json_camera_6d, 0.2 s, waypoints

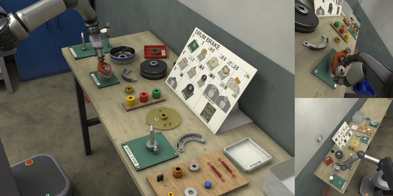R -232 -200 1643, 0 81 59, 32 56 -76, 36, tips 13 14 104, 20 62 105, 6 63 105, -8 34 52. Base. Camera 898, 0 -81 -59
{"arm": {"position": [-0.232, -0.200, 1.643], "rotation": [0.947, -0.191, 0.256, 0.320, 0.561, -0.763], "gripper": 0.036, "thumb": [0.013, 0.014, 0.104], "index": [0.020, 0.062, 0.105], "middle": [0.006, 0.063, 0.105], "ring": [-0.008, 0.034, 0.052]}, "base": [0.000, 0.000, 0.000]}

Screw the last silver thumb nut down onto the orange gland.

{"arm": {"position": [-0.232, -0.201, 1.643], "rotation": [0.520, -0.503, 0.690, 0.854, 0.305, -0.422], "gripper": 0.036, "thumb": [0.013, 0.015, 0.105], "index": [0.020, 0.063, 0.105], "middle": [0.006, 0.064, 0.105], "ring": [-0.008, 0.034, 0.055]}, "base": [0.000, 0.000, 0.000]}
